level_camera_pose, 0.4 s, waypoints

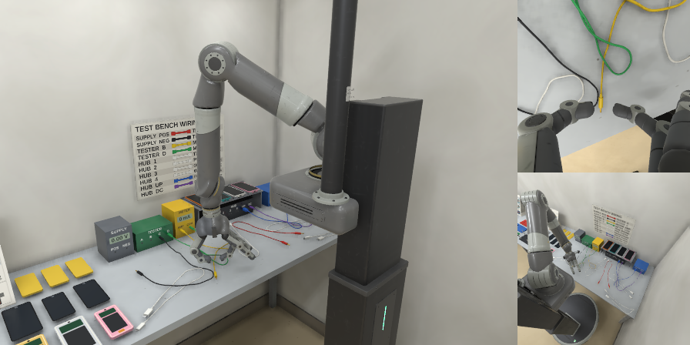R -143 669 1122, 5 100 1, 98 -5 21, 28, tips 0 -27 158, 30 125 157, 0 25 160, -30 124 157. Base. Camera 721, 0 30 96, 100 -1 0
R464667531505600501598495521028t500500500i500500500m500500500r500500500 B500500500

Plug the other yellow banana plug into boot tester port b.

R465667524505600501595495530028
